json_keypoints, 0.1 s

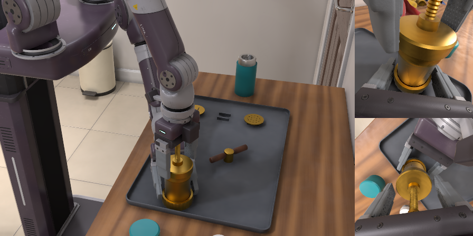R 446 -328 119, 0 0 -100, 42 91 0, 81. L 445 -325 33, 39 -83 -40, -91 -42 0, 73. Base. Camera 643 -1090 749, -21 81 -55, 97 25 0
{"right": {"points": [446.3, -327.5, 239.1, 424.9, -373.7, 119.2, 467.4, -281.8, 119.0]}, "left": {"points": [398.6, -225.6, 80.2, 402.8, -345.1, 32.6, 487.4, -305.7, 32.6]}, "base": [0.0, 0.0, 0.000]}

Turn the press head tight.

{"right": {"points": [446.1, -327.9, 239.9, 447.0, -378.7, 119.9, 445.0, -277.4, 119.8]}, "left": {"points": [398.8, -225.8, 79.9, 407.6, -343.2, 32.3, 483.1, -308.0, 32.2]}}
